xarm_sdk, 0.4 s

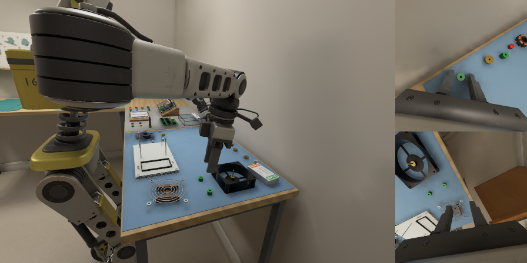R 366 -348 153, -14 3 -99, -24 -97 0, 40. L 660 257 18, 42 -41 -81, -70 -72 0, 33. Base. Camera 190 -723 399, 32 88 -36, 94 -33 5
right.set_servo_cartesian([366.4, -348.5, 153.2, 179.9, 8.5, -14.0])
right.set_gripper_position(306)
left.set_servo_cartesian([659.9, 256.8, 18.0, -180.0, -36.2, -44.1])
left.set_gripper_position(257)
base.move(0.0, 0.0, 0.0)

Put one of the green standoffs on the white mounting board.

right.set_servo_cartesian([366.5, -348.6, 153.3, 179.8, 8.6, -14.1])
left.set_servo_cartesian([659.9, 256.9, 17.9, -180.0, -36.2, -44.1])
left.set_gripper_position(2)
